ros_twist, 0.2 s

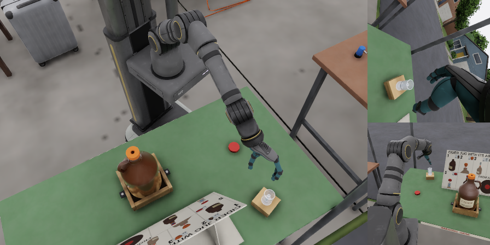R 659 -160 191, 16 -32 -93, 95 30 6, 61, tips 13 2 105, 17 76 106, 4 76 106. Base. Camera 788 -575 1066, -41 36 -84, 71 70 -5

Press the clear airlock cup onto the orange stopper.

twist: {linear: {x: 0.099, y: 0.040, z: -0.134}, angular: {x: 0.02, y: -0.03, z: -0.01}}
gripper: {position: 0.062}
thumb: {thumb_x: 0.000, thumb_y: 0.000, thumb_z: 0.000}
index: {index_x: 0.000, index_y: 0.000, index_z: 0.000}
middle: {middle_x: 0.000, middle_y: 0.000, middle_z: 0.000}
cmd_vel: {linear: {x: 0.000, y: 0.000}, angular: {z: 0.00}}
